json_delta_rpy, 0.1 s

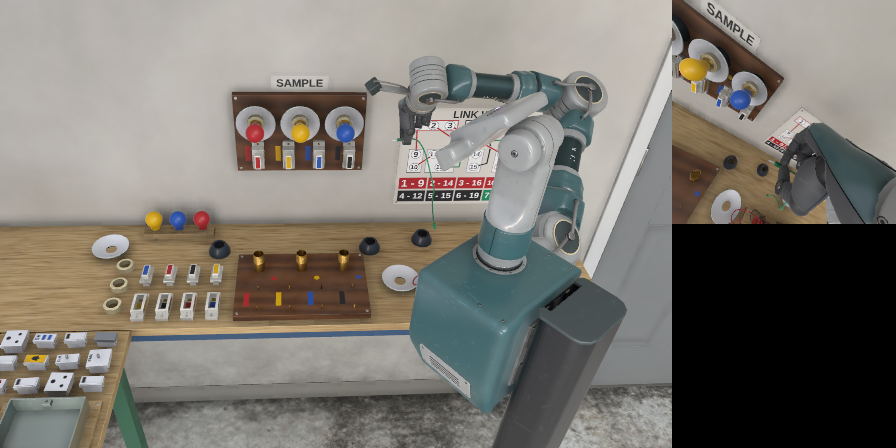R 464 -238 1246, 1 1 -100, 74 -67 0, 0, tips 17 38 107, 19 52 109, 7 46 62, -10 44 55, -22 43 50. Base. Camera -280 636 1916, 58 -53 -63, -65 -76 3

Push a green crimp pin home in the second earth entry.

{"base": {"forward": -10.7, "left": -13.0, "turn_left": -0.4}}
